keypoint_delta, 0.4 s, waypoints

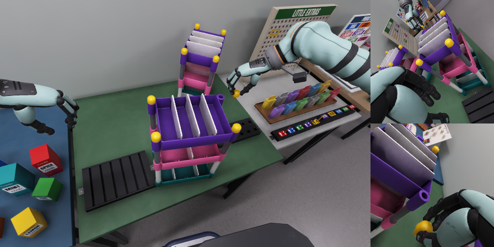R 201 350 411, -3 100 1, -99 -4 12, 13, tips 15 28 104, 20 56 105, 4 53 103. L -214 298 205, 0 100 0, -79 0 -61, 21, tips 13 -22 104, 18 -56 105, 3 -56 105. Base. Camera 1437, 8 79 61, 99 -11 0

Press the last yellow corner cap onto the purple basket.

R451459478484500502510500499t501523489i498487496m501489494 L500500500503500502496500497t500500500i500500500m500500500 B500500500
